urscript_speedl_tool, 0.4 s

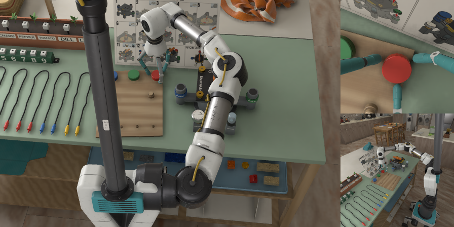R -85 1389 1165, 0 100 1, 97 0 -24, 58, tips 0 -35 199, 31 18 200, -30 18 199. Base. Camera 1411, -2 82 57, 100 2 0

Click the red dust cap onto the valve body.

speedl(in_tool([0.000, 0.000, 0.000, 0.00, 0.00, 0.00]), a=5)
rq_move(184)
set_thumb([0.000, 0.010, 0.000])
set_index([-0.010, -0.008, 0.000])
set_middle([0.010, -0.007, 0.000])
set_base([0.000, 0.000, 0.000])
